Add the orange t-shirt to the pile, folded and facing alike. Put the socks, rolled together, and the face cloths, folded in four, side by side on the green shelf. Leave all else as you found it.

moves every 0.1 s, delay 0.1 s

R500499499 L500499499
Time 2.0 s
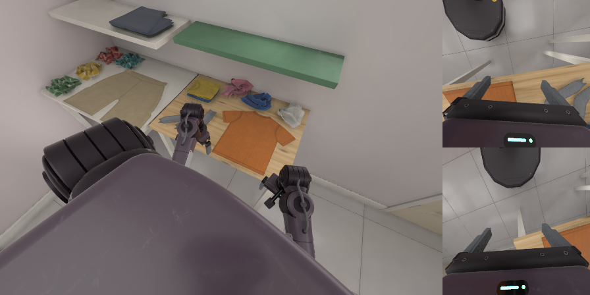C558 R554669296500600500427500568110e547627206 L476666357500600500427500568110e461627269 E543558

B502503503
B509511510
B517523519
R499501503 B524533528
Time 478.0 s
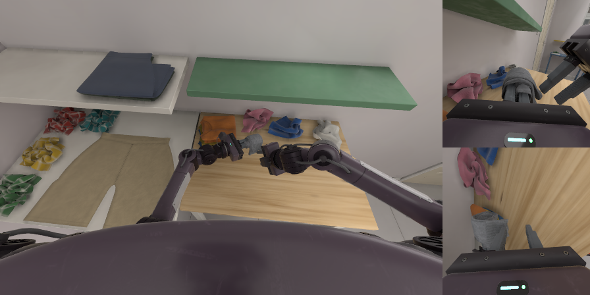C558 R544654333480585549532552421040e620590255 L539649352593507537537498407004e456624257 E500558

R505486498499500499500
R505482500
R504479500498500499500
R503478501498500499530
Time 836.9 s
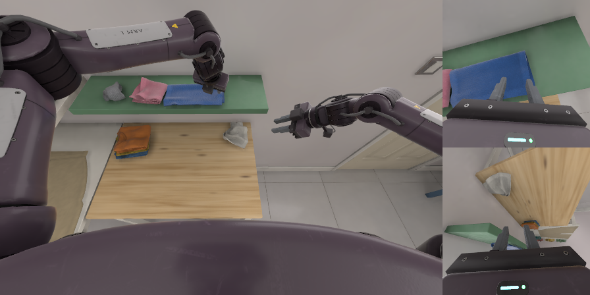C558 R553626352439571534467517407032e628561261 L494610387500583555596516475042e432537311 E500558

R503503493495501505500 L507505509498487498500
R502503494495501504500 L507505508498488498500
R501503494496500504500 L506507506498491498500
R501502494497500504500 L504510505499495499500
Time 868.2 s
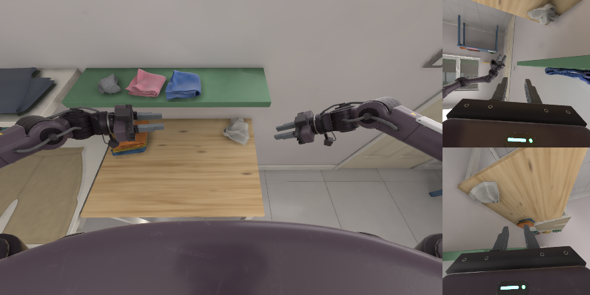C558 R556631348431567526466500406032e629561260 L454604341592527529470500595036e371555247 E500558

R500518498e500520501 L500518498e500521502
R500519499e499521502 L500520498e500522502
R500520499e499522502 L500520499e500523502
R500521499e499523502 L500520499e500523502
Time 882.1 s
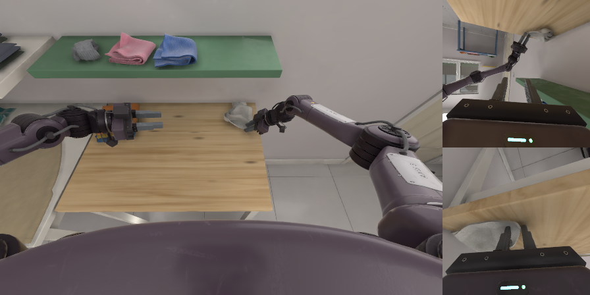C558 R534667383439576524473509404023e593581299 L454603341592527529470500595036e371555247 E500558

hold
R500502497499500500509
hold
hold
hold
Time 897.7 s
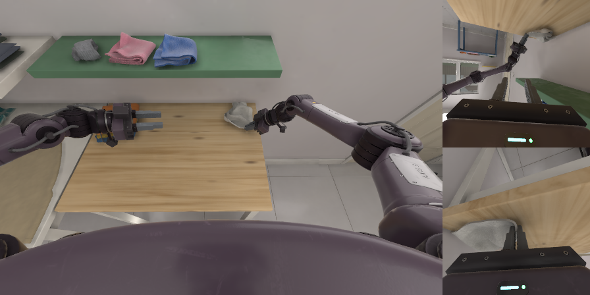C558 R534666382440576524473508404003e594581298 L454603341592527529470500595036e371555246 E500558

R500484492
R501483491
R501485491
R500490494
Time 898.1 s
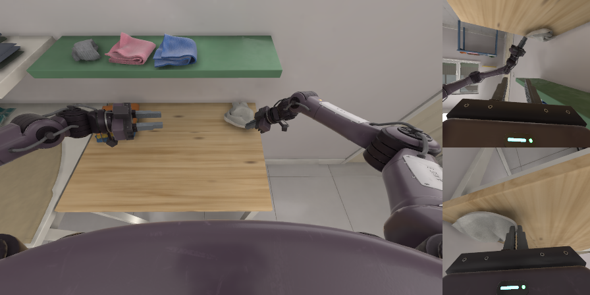C558 R534659379440576524473508404003e599579295 L454603341592527529470500595036e371555246 E500558

R500496497
hold
hold
hold
hold
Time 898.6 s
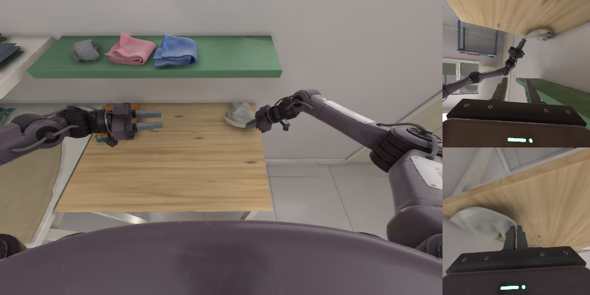C558 R534657378439576524473508404003e601578294 L454603341592527529470500595036e371555246 E500558

R500496497502498497500 L503500498500499500497
R500493496504497494500 L506501497501498500500
R500491495505496493500 L507502495501497499500
R500491494505495493500 L508502495500497499500
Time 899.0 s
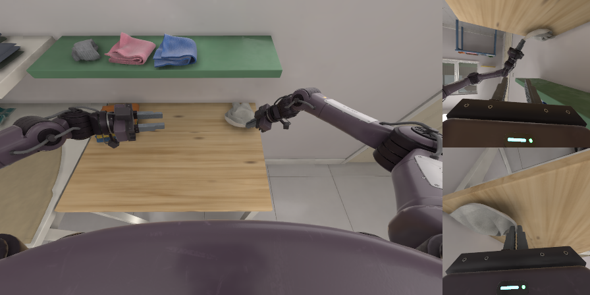C558 R533655377443579525477514404003e602577294 L455603340591527531468500595033e371555246 E500558

R499489494506495492500 L509503495500497499500
R499488494506494490500 L510504495501497499500
R498487492507493489500 L510504495501496499500
R498485492508493489500 L510504494501496499500
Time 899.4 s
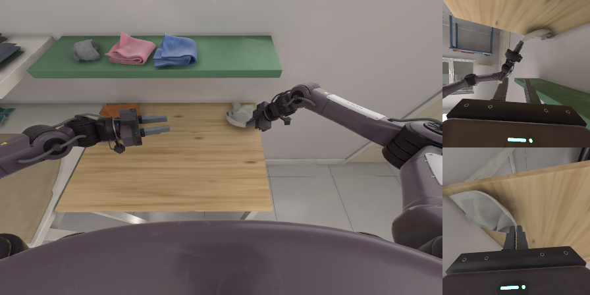C558 R533651375452583527488525404003e604573294 L459605338590525536463500593033e371555245 E500558

R498484492508493489500 L511504493501496499500
R498483492508493488500 L512503494501495499500
R497483491508492488500 L512504494501495499500
R497483491508492487500 L512505493501495498500
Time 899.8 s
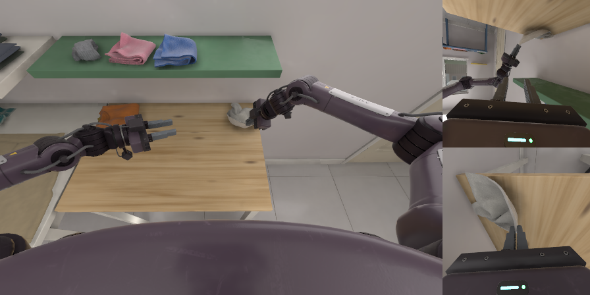C558 R531644372464587534504537407003e606569294 L464607336588523542457499590033e371555244 E500558

R497482491509492487500 L513505493501495498500
R497481490509492487500 L513505493501495499500
R497480490509492487500e496486506 L513505493501495499500
R496480490509492487500e495485507 L513505493501495499500
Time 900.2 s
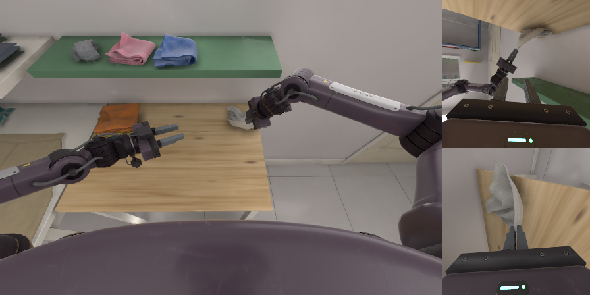C558 R530636368477588542524547415003e606564295 L469610334585521549450499587033e371556245 E500558

R495480490508492487500 L513505493501496499500
R496481490508493487500 L512505494501496499500
R496480491509493487500 L512504494501495498500
R495480490508492488500 L512504494501495498500
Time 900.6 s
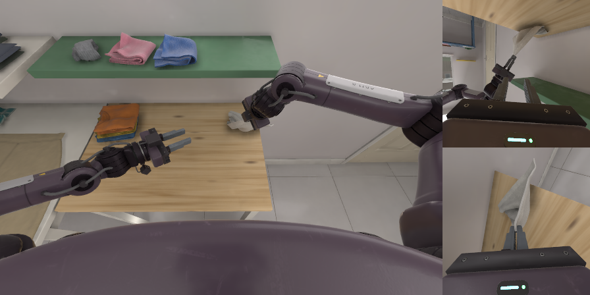C558 R528627364489585551543551425003e604558298 L475612331581518555444499583033e371559247 E500558

R496481490507493488500 L512504494501496499500
R496482491508493489500 L512504494500496499500
R495482492507494490500e487483509 L510504494500496499500
R495483491506494490500e484475509 L509503494501496499500
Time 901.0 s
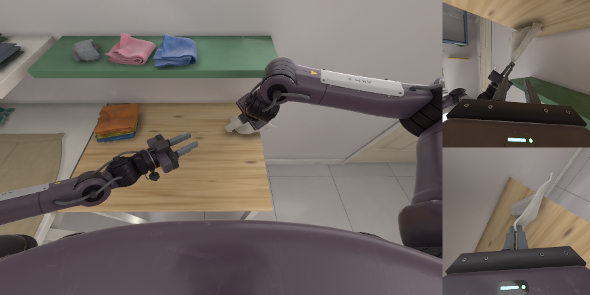C558 R526619360497580560560550437003e600554301 L480614329578516560439500579033e372563250 E500558

R496484492506495491500e485475507 L509503495501496499500
R497486492506495492500e485478506 L508503495500497499500
R497487494505496493500e487479504 L508502496500498499500
R498490495504497494500e489484503 L507502496501498500500
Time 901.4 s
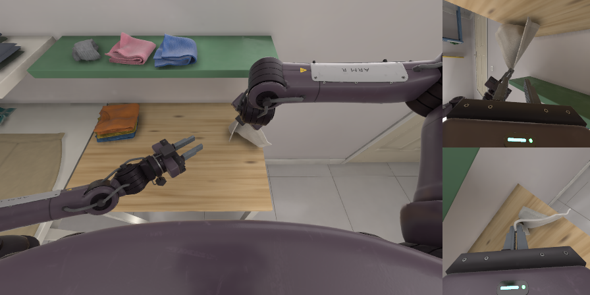C558 R524612357502574568571546447003e593543305 L483616328575514565435500576033e373567252 E500558

R500494496502498496500e493492502
Re497498501
L501500499
R500499499
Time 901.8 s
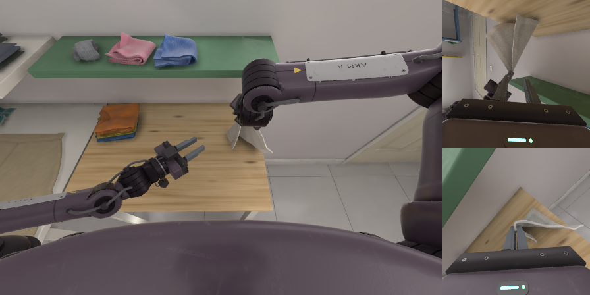C558 R523611356505572569574544450003e590538306 L484616327574514566434500575033e374569253 E500558

hold
hold
L501499499
L502499499
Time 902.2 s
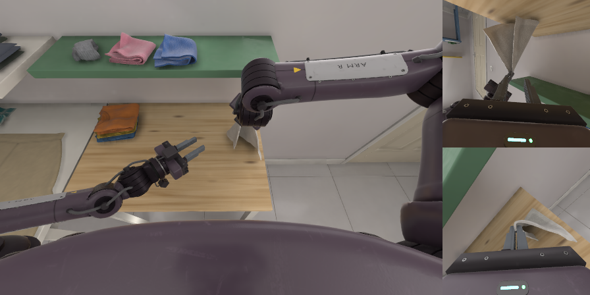C558 R523610357504572569574544450003e590538306 L484616327574514566434500575033e374569253 E500558

hold
hold
hold
hold
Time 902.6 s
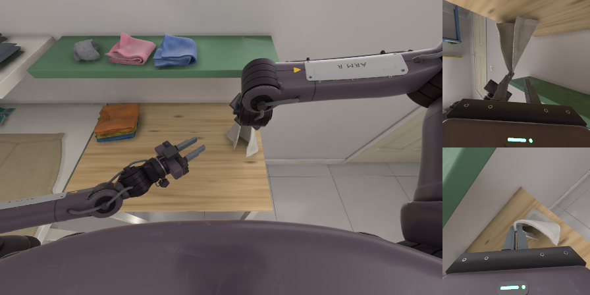C558 R523610357504572569574544449003e590538306 L484616327574514566434500575033e374569253 E500558

R501498499 L501500499
R501496499e501497500 Le501499504
R501493499e501494500 Le502497504
R501491498e501492500 Le502497504
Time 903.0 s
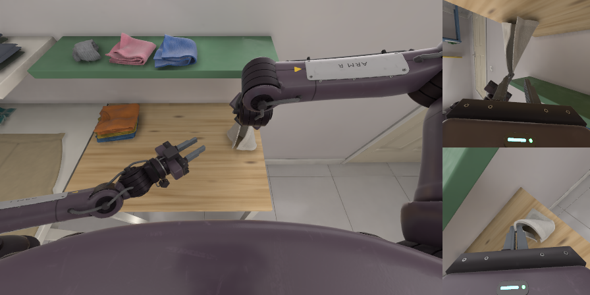C558 R523610357504572569574544450003e590538305 L485617327574514566434500575033e374570254 E500558

R501489498e500490500 L501500499e503497505
R501487499e500488500 Le503495505
R501485499e500486500 Le504494505
R501484499e500485500 Le505494505
